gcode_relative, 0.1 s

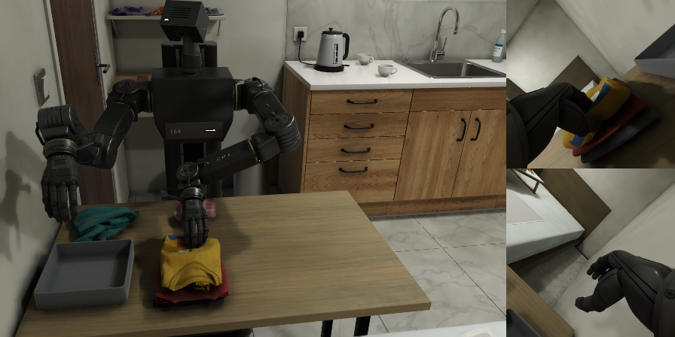R 738 -272 1022, 24 3 -97, 96 14 24, 44, tips 13 11 105, 18 68 105, 3 68 105, -10 69 102, -23 70 91. L 587 -39 822, 47 0 -88, -88 0 -47, 13, tips 13 -27 104, 18 -52 105, 3 -52 106, -11 -53 102, -24 -54 92. Base. Camera 1565 -55 1489, -89 16 -42, 17 99 2

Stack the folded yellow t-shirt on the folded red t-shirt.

T1 G91 G1 X0.0 Y0.0 Z0.0 A0.0 B0.0 C0.0 S44.0
T2 G91 G1 X1.5 Y-0.1 Z0.8 A0.0 B0.0 C0.0 S23.7
T2 M100 (thumb) 0.6 2.9 -0.5
T2 M100 (index) 0.1 -5.0 0.0
T2 M100 (middle) -0.1 -4.2 0.3
T2 M100 (ring) 0.0 -4.7 -0.8
T2 M100 (little) 0.0 -4.8 0.0
